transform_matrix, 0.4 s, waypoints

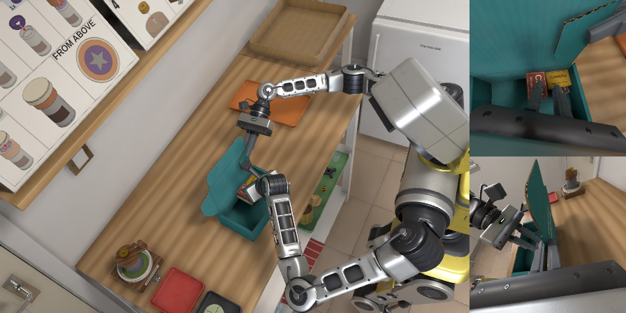R 578 1 157, 6 88 -47, 99 -11 -9, 4. L 532 71 85, 55 -33 -77, -52 -85 -1, 21. Base. Camera 134 677 1203, 36 -49 -79, -90 -40 -16
right matrix: 0.126 0.990 0.057 0.578 0.459 -0.109 0.882 0.001 0.879 -0.085 -0.469 0.157; gripper: 0.004
left matrix: 0.652 -0.524 0.548 0.532 -0.408 -0.852 -0.329 0.071 0.639 -0.009 -0.769 0.085; gripper: 0.021
base: 0.000 0.000 0.000

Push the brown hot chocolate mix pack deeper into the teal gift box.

right matrix: 0.143 0.989 0.046 0.577 0.478 -0.110 0.871 0.003 0.867 -0.103 -0.488 0.148; gripper: 0.000
left matrix: 0.531 -0.751 0.393 0.520 -0.604 -0.660 -0.446 0.058 0.594 0.000 -0.804 0.082; gripper: 0.011
